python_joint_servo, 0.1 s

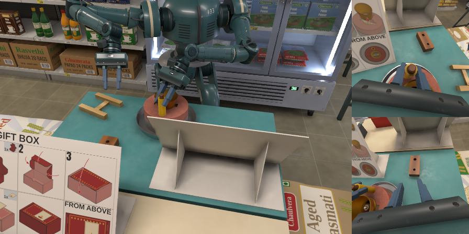R joints 22 104 -17 127 -109 58 53, 444 -417 196, 66 -13 -74, -19 -98 1, 36. L joints 77 -11 -72 71 -128 63 26, 517 -246 152, 43 -57 -70, -80 -60 -1, 27. Torso joints 316. Base. Camera 1326 -375 722, -77 17 -62, 22 98 0
right.servo_j([0.386, 1.810, -0.294, 2.216, -1.908, 1.016, 0.923])
right.gripper.move(0.036)
left.servo_j([1.349, -0.185, -1.263, 1.240, -2.236, 1.096, 0.456])
left.gripper.move(0.027)
torso.move(0.316)
base.move(0.000, 0.000, 0.000)

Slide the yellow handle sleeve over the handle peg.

right.servo_j([0.386, 1.809, -0.293, 2.216, -1.908, 1.017, 0.923])
left.servo_j([1.354, -0.191, -1.262, 1.231, -2.228, 1.104, 0.451])
left.gripper.move(0.046)
